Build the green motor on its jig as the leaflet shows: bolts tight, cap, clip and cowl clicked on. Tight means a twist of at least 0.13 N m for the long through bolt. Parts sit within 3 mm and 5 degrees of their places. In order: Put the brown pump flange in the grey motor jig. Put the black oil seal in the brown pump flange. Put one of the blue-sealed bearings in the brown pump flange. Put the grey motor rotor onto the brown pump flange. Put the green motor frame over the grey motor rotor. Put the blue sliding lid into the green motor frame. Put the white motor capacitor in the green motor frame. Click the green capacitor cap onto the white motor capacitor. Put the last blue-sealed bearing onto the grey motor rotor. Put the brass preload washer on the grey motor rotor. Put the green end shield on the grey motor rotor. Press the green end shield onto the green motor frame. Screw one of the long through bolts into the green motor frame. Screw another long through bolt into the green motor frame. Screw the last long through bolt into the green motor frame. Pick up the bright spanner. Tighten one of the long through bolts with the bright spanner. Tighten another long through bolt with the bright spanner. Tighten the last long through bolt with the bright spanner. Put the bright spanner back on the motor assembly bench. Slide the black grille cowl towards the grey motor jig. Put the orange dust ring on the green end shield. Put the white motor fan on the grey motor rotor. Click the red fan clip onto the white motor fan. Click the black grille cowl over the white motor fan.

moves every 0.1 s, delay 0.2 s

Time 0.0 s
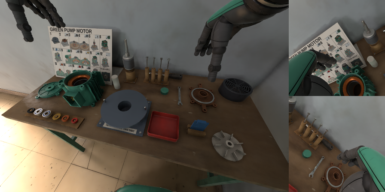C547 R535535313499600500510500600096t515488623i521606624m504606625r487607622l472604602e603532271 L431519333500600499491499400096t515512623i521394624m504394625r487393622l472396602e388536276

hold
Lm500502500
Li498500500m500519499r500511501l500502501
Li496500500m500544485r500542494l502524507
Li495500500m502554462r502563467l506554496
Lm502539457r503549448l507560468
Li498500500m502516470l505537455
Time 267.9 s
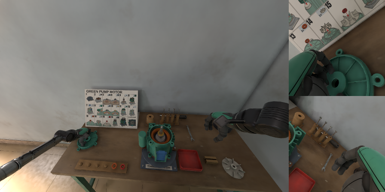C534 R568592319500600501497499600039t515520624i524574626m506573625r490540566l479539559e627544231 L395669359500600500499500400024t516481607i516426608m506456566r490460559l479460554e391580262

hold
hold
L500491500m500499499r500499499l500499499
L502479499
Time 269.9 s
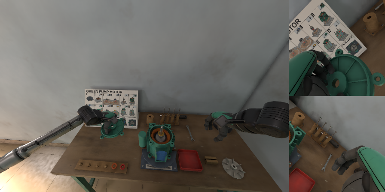C534 R568592319500600500497500600039t515520624i524574626m506573625r490540566l479539559e627544231 L455619349500600500478500402025t517480608i516426608m506455562r490457556l478458551e391577265

L546467491500505500500e523505525
L546467491500505500500e527505527
L546467492500505500500
L546467491500505500500
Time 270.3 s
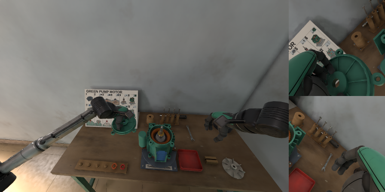C534 R568592319501600501497499600039t515520624i524574626m506573625r490540566l479539559e627544231 L474607346500600500472500404025t517480608i516426608m506455562r490457556l478458551e400580275

L546466491500505500500
L546467491500505499500
L546467491500505499500
L546467491500504500500
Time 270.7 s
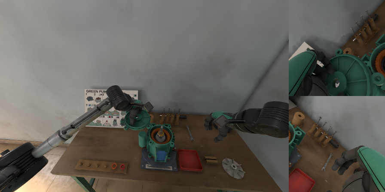C534 R568592319501600500497500600039t515520624i524574626m506573625r490540566l479539559e627544231 L493594343500600500465500406025t517480608i516426608m506455562r490457556l478458551e414580286

L547469491500504500500
L546476491500505500500t501475488
L538499493
L526523495500503500500
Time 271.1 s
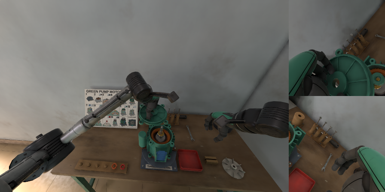C534 R568592319501600500497500600039t515520624i524574626m506573625r490540566l479539559e627544231 L511583340500600500459500409025t517480608i516426608m506455562r490457556l478458551e431576295

L512537497
L503537499
L499531500
L499524500e492507493
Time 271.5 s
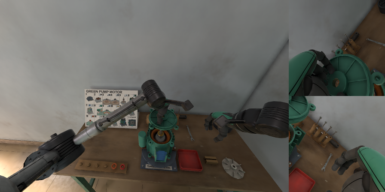C534 R568592319500600500497500600039t515520624i524574626m506573625r490540566l479539559e626544231 L519593339499600499457499410025t517480608i516425608m506455562r490457556l478458551e435579294

L500513500e494503497
hold
hold
hold
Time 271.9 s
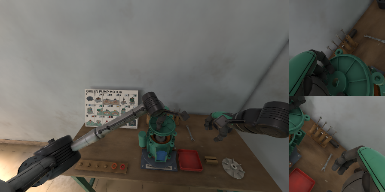C534 R568592319500600500497500600039t515520624i524574626m506573625r490540566l479539559e626544231 L518602339500600500457500410025t517480608i516425608m506455562r490457556l478458551e432582291

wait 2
L500500499
L499502499499501499500
L499504499497501499500
L499504499497501499500
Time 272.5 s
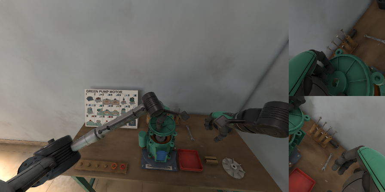C534 R568592319500600501497500600039t515520624i524574626m506573625r490540566l479539559e627544231 L519602339500600500457500410025t517480608i516425608m506455562r490457556l478458551e432582291

L500504499
L500504500
L499504500
L499504500
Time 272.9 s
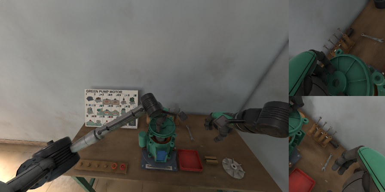C534 R568592319500600500497500600039t515520624i524574626m506573625r490540566l479539559e627544231 L518604338501600496456497410025t517480608i516425608m506455562r490457556l478458551e432583290

L500504499
L500504499
L500505500
L499505500
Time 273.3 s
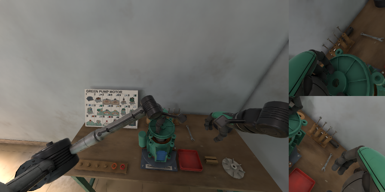C534 R568592319500600500497500600039t515520624i524574626m506573625r490540566l479539559e627544231 L518607338501600497456497410025t517480608i516425608m506455562r490457556l478458551e431584290

L500505500
L500504499
L500504499
L500503499
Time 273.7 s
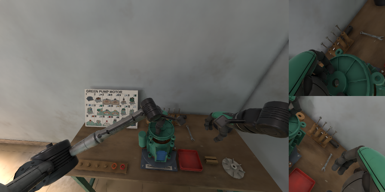C534 R568592319500600500497500600039t515520624i524574626m506573625r490540566l479539559e627544231 L518609339501600496456497410025t517480608i516425608m506455562r490457556l478458551e431585289

L500502500
hold
hold
hold
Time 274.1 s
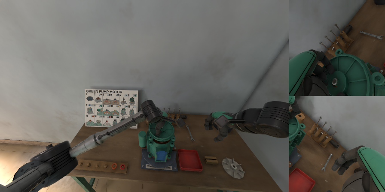C534 R568592319500600500497500600039t515520624i524574626m506573625r490540566l479539559e627544231 L518611338501600496456497410025t517480608i516425608m506455562r490457556l478458551e431585288

L500499499
L500501499
L500503499
L500504500
L500504500
L500504500
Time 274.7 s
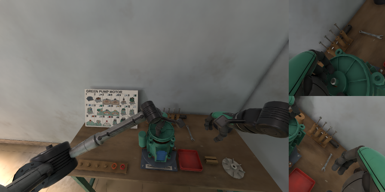C534 R568592319500600501497500600039t515520624i524574626m506573625r490540566l479539559e627544231 L518613338501600496456497410025t517480608i516425608m506455562r490457556l478458551e430586288

L500505500t500475488i505525488
L500505500
L500505499
L500505499500501500500
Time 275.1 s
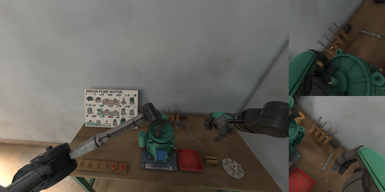C534 R568592319500600500497500600039t515520624i524574626m506573625r490540566l479539559e627544231 L518615338501600497456497410025t517480608i517425608m506455562r490457556l478458551e430586287

L500506500
L500505500
L500504500
L500505500
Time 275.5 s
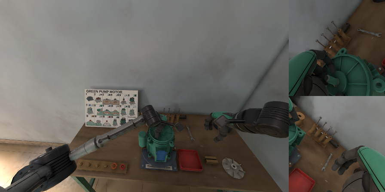C534 R568592319500600501497499600039t515520624i524574626m506573625r490540566l479539559e627544231 L518618338501600496455497411024t514479608i520425609m506455562r490457556l478458551e430587286

L500506500
L500498500500500500500t504475488
hold
hold
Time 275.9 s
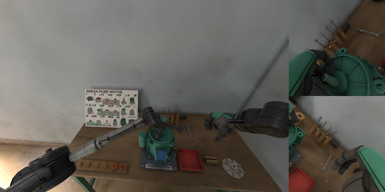C534 R568592319500600501497499600039t515520624i524574626m506573625r490540566l479539559e627544232 L519619339502600497455498411024t514479608i520425608m506455562r490457556l478458551e430588286

hold
hold
Lt505475488i501525488
hold
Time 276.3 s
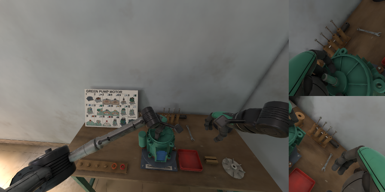C534 R568592319500600500497500600039t515520624i524574626m506573625r490540566l479539559e627544231 L518619338501600497455498411024t514479608i520425609m506455562r490457556l478458551e430588286

L500497500499498501500t505479490i501521491
L500497500499496501500t502482491i502518493
L500497500500494500500t501484493i502515495
L500497500500493500500t500486493i502514495
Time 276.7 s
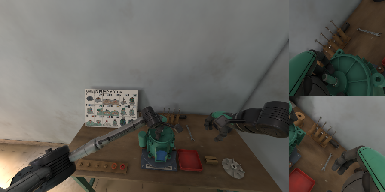C534 R568592319500600501497500600039t515520624i524574626m506573625r490540566l479539559e627544231 L518618338501600496456497410025t518480608i516425608m506455562r490457556l478458551e431587286

L500498500500494500500t500487494i502513496
Lt500488494i502512496
Lt500489495i502511497
Lt500490495
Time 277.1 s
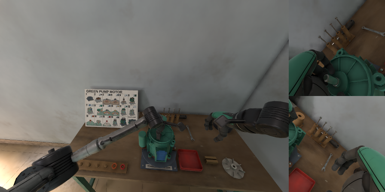C534 R568592319500600501497499600039t515520624i524574626m506573625r490540566l479539559e627544231 L518618338501600496464497407025t518480608i516426609m506455562r490457556l478458551e432588286

hold
L500499500
Li501510497
hold
L500499500500502500500t499491496
L500499500500505500500
L500500500500506500500
L500500500499506501500
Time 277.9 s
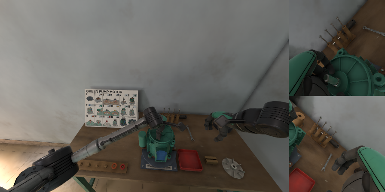C534 R568592319500600501497499600039t515520624i524574626m506573625r490540566l479539559e627544231 L518618338501600497462498407025t518480607i516426609m506455562r490457556l478458551e431588286

L501501500
L501502500
L501503500
L501504500
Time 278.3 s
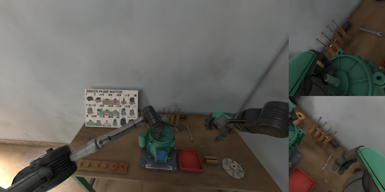C534 R568592319500600501497499600039t515520624i524574626m506573625r490540566l479539559e627544231 L518618338501600496457497410025t518480607i516426609m506455562r490457556l478458551e431587286

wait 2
L500502500
L500500499
L500499499
L499498499500501500500
hold
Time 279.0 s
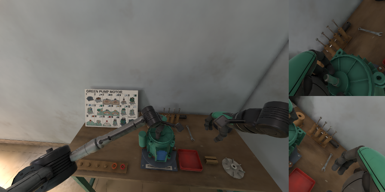C534 R568592319500600501497499600039t515520624i524574626m506573625r490540566l479539559e627544231 L518618338501600496457497410025t518480607i516426609m506455562r490457556l478458551e431588286

L499498499
L500500498t500496500i502511495
Lt500497501
Lt501497501i502511496
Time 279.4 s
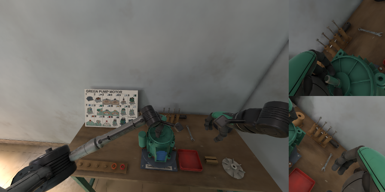C534 R568592319500600500497500600039t515520624i524574626m506573625r490540566l479539559e626544231 L518617338501600496456497410015t517472604i517428608m506455562r490457556l478458551e430587286

Lt501497500i502511496
L499499499
Lt500498499
hold
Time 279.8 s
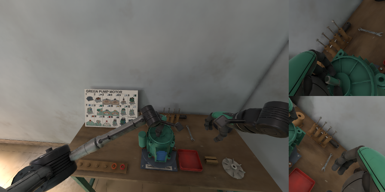C534 R568592319500600500497500600039t515520624i524574626m506573625r490540566l479539559e626544231 L518618339501600496456497410012t517469605i517430608m506455562r490457556l478458551e430587286

hold
Lt500497499
hold
Lt500498499i501505498
L500499498t500500499i500501500
Lt500501500i500499500
Lt500502501i500498500
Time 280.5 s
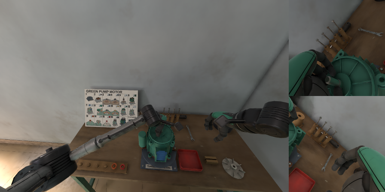C534 R568592319500600500497500600039t515520624i524574626m506573625r490540566l479539559e626544231 L518618339501600496456497410012t517470605i517430608m506455562r490457556l478458551e430587286

Lt500503501i500498500
Lt500504500i500497499
Lt498510502i499493500m500501504r500500503l500501503
Lt498513504i498491503m500502507r500501504
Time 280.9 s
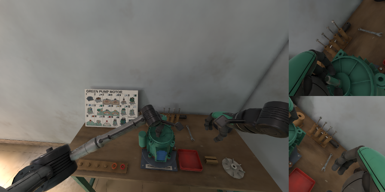C534 R568592319500600501497499600039t515520624i524574626m506573625r490540566l479539559e627544231 L518617339501600496456497410017t517473605i517427608m506455562r490457556l478458551e431587286

Lt499511504i499494503m500502507r500502507l501502506
Lt499506503m500500506l501501503
Lt500503501m500500505r500499503l500500503
Lr500500502l500500502
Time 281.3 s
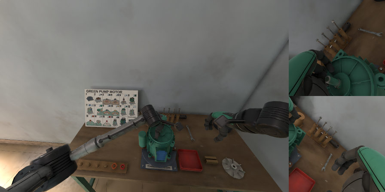C534 R568592319500600501497499600039t515520624i524574626m506573625r490540566l479539559e627544231 L518617339501600496456497410033t515486609i516419611m506457570r490459563l478460556e431587286

L499499500t501498497i500502497m500500502r500501503l501501503
L495494502t501492497i501508497l501501502
L490489505t501488497i501512497
L484489509500501500500t501489499i501510499
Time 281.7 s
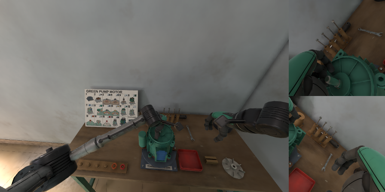C534 R568592319500600501497499600039t515520624i524574626m506573625r490540566l479539559e627544231 L518617339501600496456497410032t516485608i516421609m506457574r490460565l479461559e430587286

L481494512501504500500t501491500i501510500
L482499514501509500500i501511500
L487502515501514500500t501496500i501505500
L490503516502518500500t501495500i501505500
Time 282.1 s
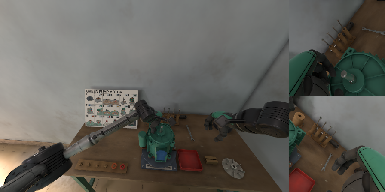C534 R568592319500600501497499600039t515520624i524574626m506573625r490540566l479539559e627544231 L511614343500600497451498413010t517471607i518436608m506457574r490460566l479461560e425585287

L491503515502519500500t500499500i500502500
L492503514502517500500t500502498i501505498m500500499r500500499l500500499
L493502512502514499500t500500499i500501500m500500501r501500500l501500500
L495501508501509499500t500496500m500500501l500500501
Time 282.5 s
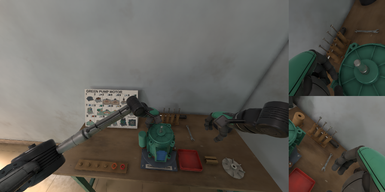C534 R568592319500600501497499600039t515520624i524574626m506573625r490540566l479539559e627544231 L507615349500600499433499426004t518468607i518441608m506457574r490460566l479461560e421583287

Lt500496501r500500501l500500501
Lt500501500i500501500
Lt500499498i500503498m500500498r499500499l500500499
Lt500501500i500500499m500500499r500500499
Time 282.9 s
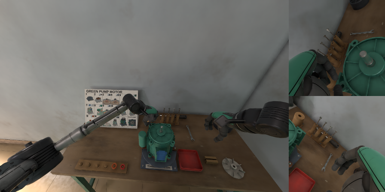C534 R568592319500600501497499600039t515520624i524574626m506573625r490540566l479539559e627544231 L506616352501600500425500434002t518467606i518442608m506457575r490460566l479461560e420581288

L500501499t500498499i500502499
L499503499t500497501i500504501m500500501r500500501
L499505499t500496501
L499506499500500501500t500496501i501504501
L500506499t500497500i501503500
L500506499t499496500
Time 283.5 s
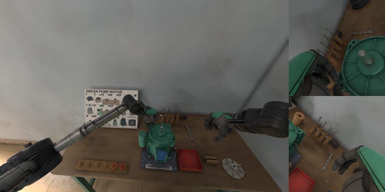C534 R568592319500600501497499600039t515520624i524574626m506573625r490540566l479539559e627544231 L506617351501600500425500433000t518464606i519446608m506457574r490460566l478461559e419581288

L500506499t500496500
L499506500t500498499
L500505500t501498498i500504498m500500499r500500499
L500506500t501496497i501506497m500500497r500500497l500499498
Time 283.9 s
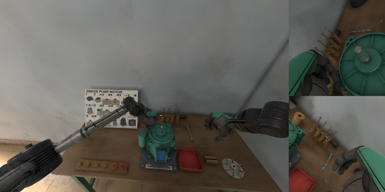C534 R568592319500600501497499600039t515520624i524574626m506573625r490540566l479539559e627544231 L505619351500600500425500434000t517460607i520448608m506457574r490460566l478461559e419582287

Lt501494496i501507496l501500497
L499505499m500500497r500500497l501499497
L500500500m500500497r500500497l501499498
Lm500500497r500500497l501499498
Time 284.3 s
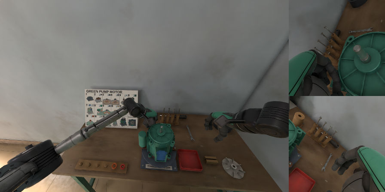C534 R568592319500600501497499600039t515520624i524574626m506573625r490540566l479539559e627544231 L506620352500600500425500434000t518460606i520450607m506457572r490460564l479461557e420582287

L499500500500500500500m500500497r500500497l500500498
L499500500t501494497m500500497r500500497l500500498
Lm500500497l500500498
Lm500500497r500499498l500499498
